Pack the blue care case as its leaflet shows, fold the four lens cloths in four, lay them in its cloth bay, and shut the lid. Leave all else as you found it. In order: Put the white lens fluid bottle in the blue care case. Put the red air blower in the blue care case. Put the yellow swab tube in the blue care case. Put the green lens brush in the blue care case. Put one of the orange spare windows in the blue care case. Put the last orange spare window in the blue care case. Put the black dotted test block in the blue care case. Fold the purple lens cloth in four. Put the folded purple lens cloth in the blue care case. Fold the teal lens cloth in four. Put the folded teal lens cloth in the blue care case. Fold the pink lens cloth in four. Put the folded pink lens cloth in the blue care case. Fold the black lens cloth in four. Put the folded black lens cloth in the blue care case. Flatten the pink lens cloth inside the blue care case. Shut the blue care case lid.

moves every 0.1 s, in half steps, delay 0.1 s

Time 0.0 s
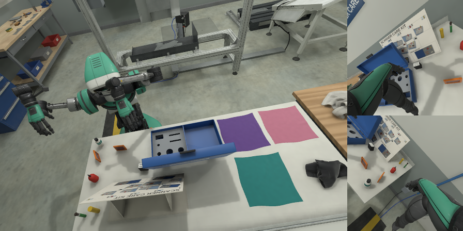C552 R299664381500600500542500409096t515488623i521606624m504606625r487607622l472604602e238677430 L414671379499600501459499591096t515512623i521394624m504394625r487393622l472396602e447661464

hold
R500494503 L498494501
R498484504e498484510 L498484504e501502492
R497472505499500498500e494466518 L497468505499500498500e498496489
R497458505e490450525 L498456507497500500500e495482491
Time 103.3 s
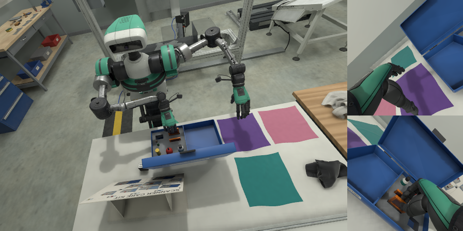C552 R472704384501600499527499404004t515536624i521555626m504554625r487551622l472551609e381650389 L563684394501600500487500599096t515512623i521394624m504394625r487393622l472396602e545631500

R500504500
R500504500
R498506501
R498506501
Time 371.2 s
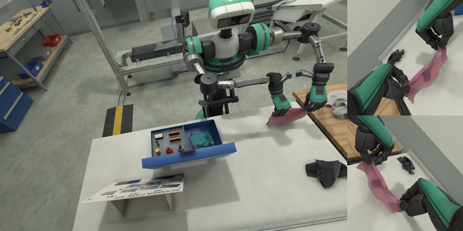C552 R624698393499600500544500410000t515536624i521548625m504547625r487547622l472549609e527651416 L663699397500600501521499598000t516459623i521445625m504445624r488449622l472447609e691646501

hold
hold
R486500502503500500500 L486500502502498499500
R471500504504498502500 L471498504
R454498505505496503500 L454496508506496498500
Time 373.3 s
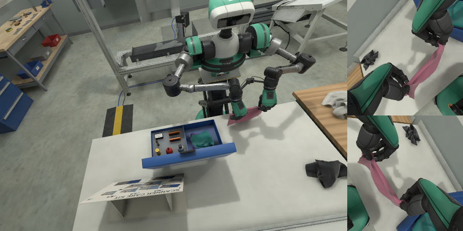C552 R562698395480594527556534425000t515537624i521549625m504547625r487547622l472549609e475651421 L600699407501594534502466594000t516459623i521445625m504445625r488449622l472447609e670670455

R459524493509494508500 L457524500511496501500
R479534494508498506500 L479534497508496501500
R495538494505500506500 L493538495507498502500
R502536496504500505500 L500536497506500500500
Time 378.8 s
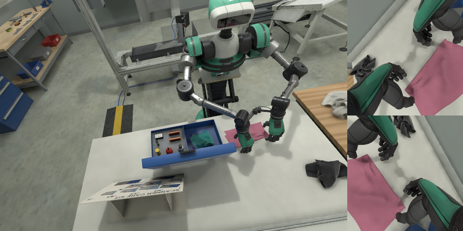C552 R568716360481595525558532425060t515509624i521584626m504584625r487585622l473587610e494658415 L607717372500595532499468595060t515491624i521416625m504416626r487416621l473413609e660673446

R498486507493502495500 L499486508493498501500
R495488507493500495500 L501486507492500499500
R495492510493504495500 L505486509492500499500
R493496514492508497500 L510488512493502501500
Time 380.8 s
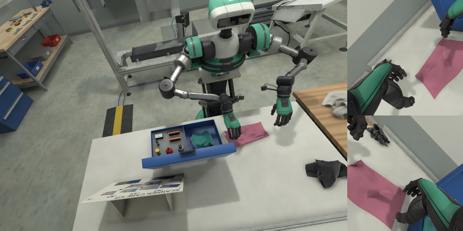C552 R561714377503599488531488406060t515509624i521584626m504584625r487585622l473587610e468662427 L621706388500600502508498600060t515491624i521416625m504416626r487416621l473413609e682667473

R498500504499502498500 L504496505497502500500
L501500502
L500500500500500500500
hold
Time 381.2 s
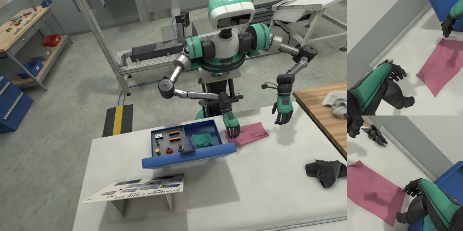C552 R560714378504599487529486405060t515509624i521584626m504584625r487585622l473587610e467663427 L622705389500600500509500600060t515491624i521416625m504416626r487416621l473413609e683666474

hold
hold
Re500476494
Re501456489
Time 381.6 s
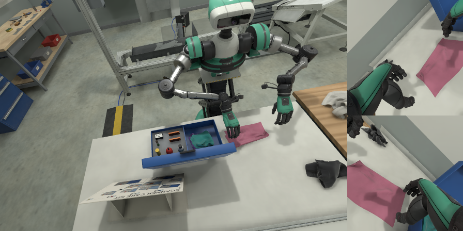C552 R560714378504599487529487405060t515509624i521584626m504584625r487585622l473587610e467661427 L621705389500600500508500600060t515491624i521416625m504416626r487416621l473413609e683666474

Re504446486
R500500500500500500500e505448488
Re511446488
Re512448490
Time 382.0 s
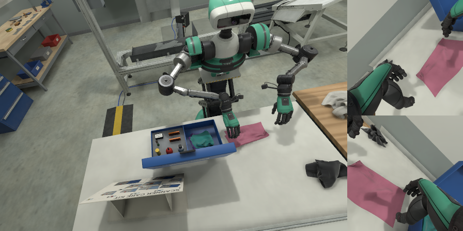C552 R560714378504599487529486405060t515509624i521584626m504584625r487585622l473587610e469650424 L621705389500600500508500600060t515491624i521416625m504416626r487416621l473413609e683666474

R497504503496502498500e506468495
R494510505490502498500e500488500
R492516507487502498500
R492516507487502498500
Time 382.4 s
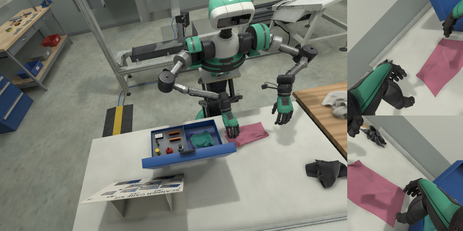C552 R560715378505598481528481406060t515509624i521584626m504584625r487585622l473587610e469646424 L622705389500600500508500600060t515491624i521416625m504416626r487416621l473413609e683666474

R492518509489502496500
R499516511488502495500e500508500
R516518518489500494500e539448477
R506514510489500496500e583376465
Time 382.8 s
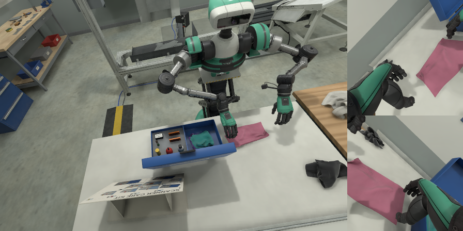C552 R560719381509596474526472407060t515509624i521584626m504584625r487585622l473587610e471645423 L621705389500600500508500600060t515491624i521416625m504416626r487416621l473413609e683666474

R492514499492502499500e606352472
R485516492494504502500e612380486
R490516495e584432494
R495514497e547476496
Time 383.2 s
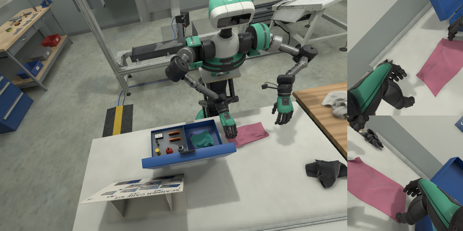C552 R558723380508595469525468409060t515509624i521584626m504584625r487585622l473587610e491622419 L622706389500600500508500600060t515491624i521416625m504416626r487416621l473413609e683666474

Re514496498
hold
R500500497500502500500
R502500493
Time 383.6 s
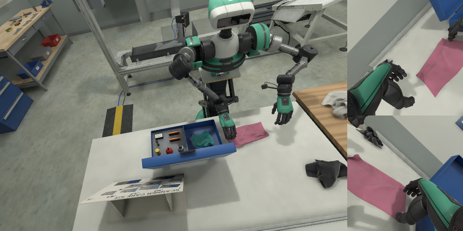C552 R558724380507595469524468408060t515509624i521584626m504584625r487585622l473587610e493622419 L621705389500600500508500600060t515491624i521416625m504416626r487416621l473413609e683666474

R502500490500500500500
R501500489
R500500487
R501500489
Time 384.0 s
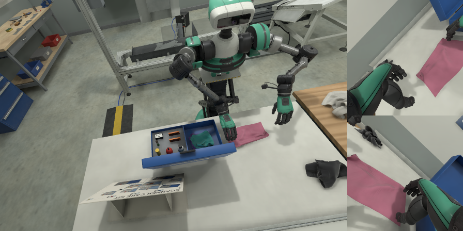C552 R558724377507595469524468408060t515509624i521584626m504584625r487585622l473587610e493622418 L621705389500600500508500600060t515491624i521416625m504416626r487416621l473413609e683666474

R501500489
R501498489
R501500489
R501500489
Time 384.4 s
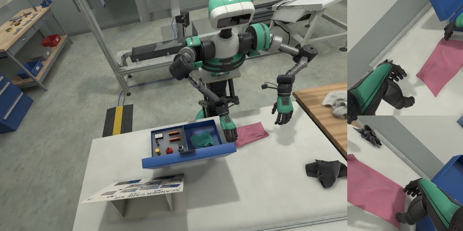C552 R558724375507595469524468408060t515509624i521584626m504584625r487585622l473587610e493622418 L622705389500600500508500600060t515491624i521416625m504416626r487416621l473413609e683666474

hold
hold
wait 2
R498494504
R498488510499500498500
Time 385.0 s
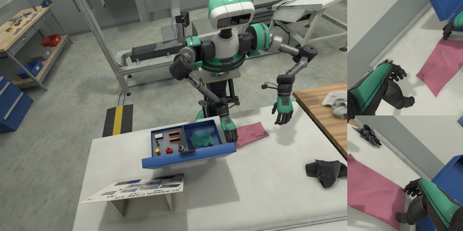C552 R559724374507595469524469408060t515509624i521584626m504584625r487585622l473587610e493622418 L621705389500600500508500600060t515491624i521416625m504416626r487416621l473413609e683666474

R499490514
R499494517
R499500517
R499504514501500502500
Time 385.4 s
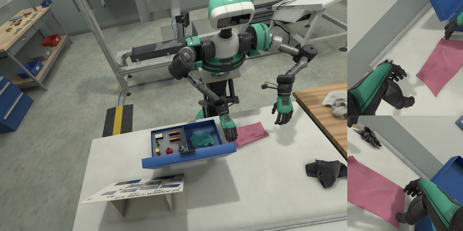C552 R558722377508595469524468408060t515509624i521584626m504584625r487585622l473587610e492621419 L621705389500600500508500600060t515491624i521416625m504416626r487416621l473413609e683666474

R499510508
R501510504
R501508502
R502502499
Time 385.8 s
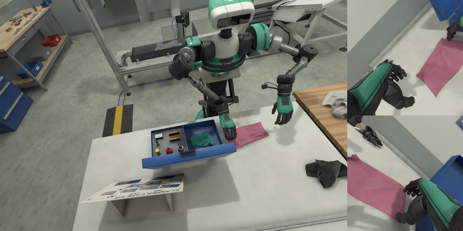C552 R558724379507595469524469408060t514509624i521584626m504584625r487585622l473587610e492622418 L621705389500600500508500600060t515491624i521416625m504416626r487416621l473413609e683666474

R500500494
R501500492
R501502489t501500500
R501502489
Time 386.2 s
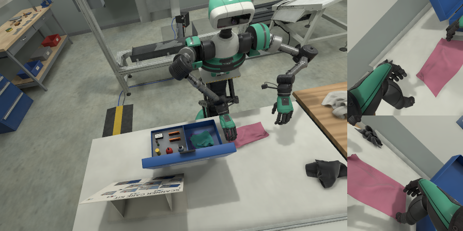C552 R558724377507595470524469408060t515509624i521584626m504584625r487585622l473587610e493622418 L621705389500600500508500600060t515491624i521416625m504416626r487416621l473413609e683666474

R499502490
R499502490
R501502489t500499501
R501502489
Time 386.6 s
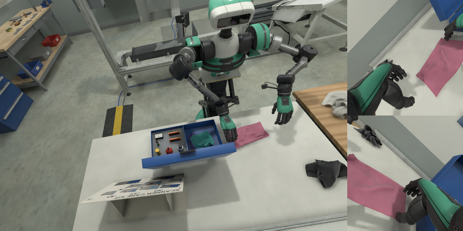C552 R559724375507595470524469408059t515510624i521584626m504584625r487585622l473587610e493623418 L621705389500600500508500600060t515491624i521416625m504416626r487416621l473413609e683666474

R501502489
R499502490
R499504493t500499500
hold
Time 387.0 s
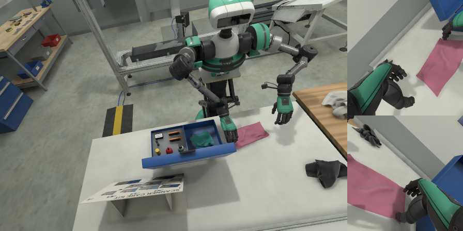C552 R559724373507595470524469408060t515509625i521584626m504584625r487585622l473587610e493623418 L622705389500600500508500600060t515491624i521416625m504416626r487416621l473413609e683666474

Rt500499499
hold
R499500498t500497500i500502500m500502500r500502500l500502500
R499490498497500500500t500497500
R500478500t500497500e484492506
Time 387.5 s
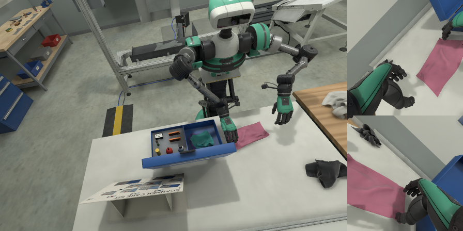C552 R559724373507595470524469408062t515508624i521585626m504585625r487586622l472588609e493622418 L622705389500600500508500600060t515491624i521416625m504416626r487416621l473413609e683666474

R504470502500506497500t500499500e484494506
R507472502503512497500t500501500e493496504
R514480501506520498500e503504497
R520490501510526499500l500501500e511520491
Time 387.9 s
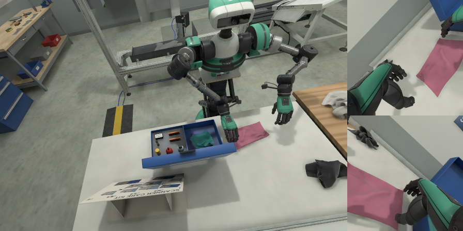C552 R560719373507595470519469407064t515507624i521586626m504586625r487587622l472589609e491622419 L621705389500600500508500600060t515491624i521416625m504416626r487416621l473413609e683666474

R523490502510530499500
R521492503510528499500
R521490503509528498500
R521490503510528499500
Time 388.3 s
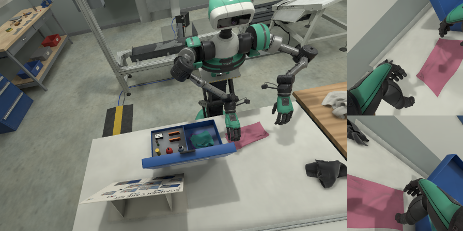C552 R564717374502597476500476403064t515507624i521586626m504586625r487587622l473589609e496624417 L622705389500600500508500600060t515491624i521416625m504416626r487416621l473413609e683666474

R521490503510530499500
R523490502510530499500
R523492502509528498500
R520492501509528498500
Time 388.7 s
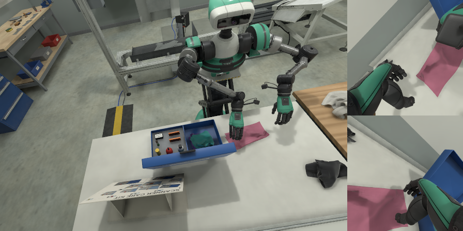C552 R568715375498598483479483404064t515507624i521586626m504586625r487587622l473589609e504625416 L621705389500600500508500600060t515491624i521416625m504416626r487416621l473413609e683666474

R518492503509528498500e528520492
R520490501510528499500e522532492
R521494503508528501500e521544490
R518498503507530499500e522544492
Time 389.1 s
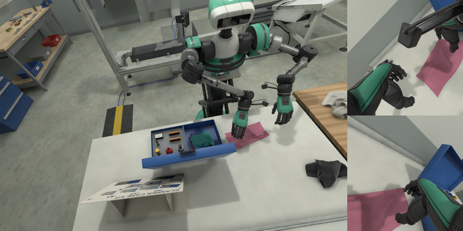C552 R572714375496599490460489409064t515507624i521586626m504586625r487587622l473589609e509631414 L621705389500600500508500600060t515491624i521416625m504416626r487416621l473413609e683666474

R517504504506530498500e527534495
R515508503505530496500e530524498
R517510501502530496500e534524500
R517510501500530497500
